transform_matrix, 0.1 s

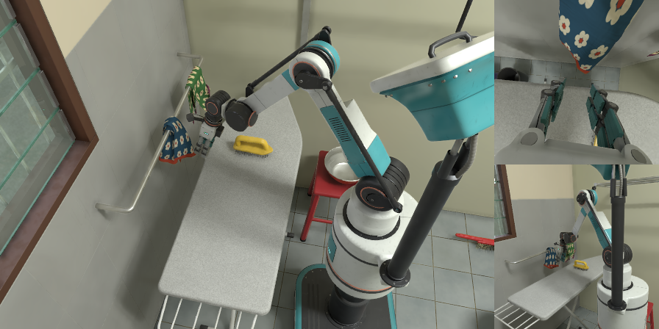R 638 -310 966, 30 -4 -95, -27 -96 -4, 50. Camera 346 804 2213, 7 -64 -77, -100 -8 -3
matrix: 0.914 -0.269 0.303 0.638 -0.269 -0.962 -0.041 -0.310 0.303 -0.044 -0.952 0.966; gripper: 0.050

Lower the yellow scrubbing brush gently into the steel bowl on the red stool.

matrix: 0.932 -0.252 0.260 0.609 -0.253 -0.967 -0.030 -0.312 0.259 -0.038 -0.965 0.980; gripper: 0.055
